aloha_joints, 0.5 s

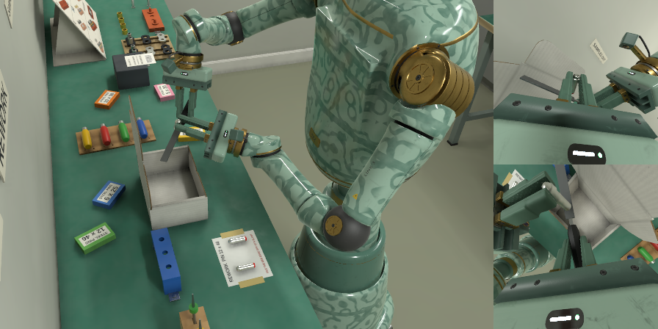R joints 49 36 -44 115 105 -121 -139, 440 -143 242, 17 27 -95, 86 -52 0, 18. L joints 36 18 -79 103 -54 -59 -39, 463 -67 271, 86 -46 22, -51 -73 45, 13. Torso joints 431. Base. Camera 616 898 984, -24 -72 -65, -96 29 3
[0.621, 0.308, -1.371, 1.803, -0.940, -1.034, -0.680, 0.12, 0.859, 0.633, -0.771, 2.016, 1.825, -2.120, -2.422, 0.17, 0.431, 0.000, 0.000, 0.000]

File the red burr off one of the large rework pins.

[0.619, 0.299, -1.376, 1.772, -0.961, -1.026, -0.658, 0.00, 0.804, 0.750, -0.701, 2.112, 1.888, -2.115, -2.438, 0.00, 0.430, 0.000, 0.000, 0.000]
